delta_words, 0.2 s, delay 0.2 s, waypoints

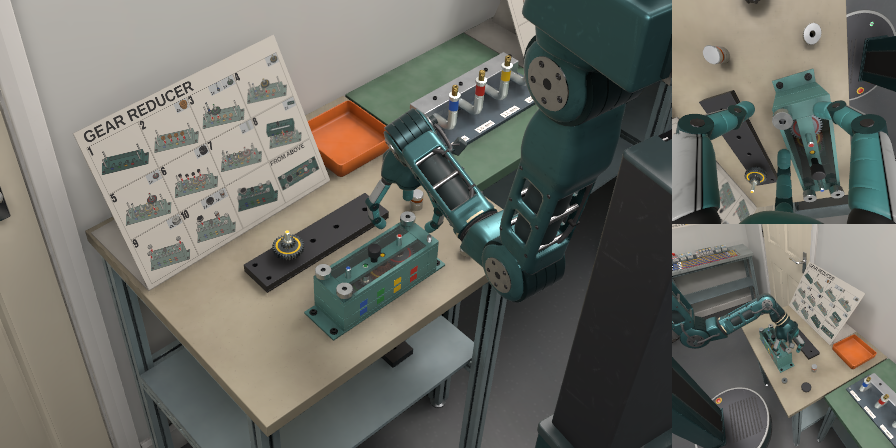R 108 1135 1162, -1 100 1, -11 0 -99, 78, tips 0 -48 153, 41 23 152, -41 23 152. Base. Camera 1243, -1 71 71, 100 1 0

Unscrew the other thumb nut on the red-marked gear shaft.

R left 4 near 8 cw 9 open 4t500499500i502501500m498501500 B500500500
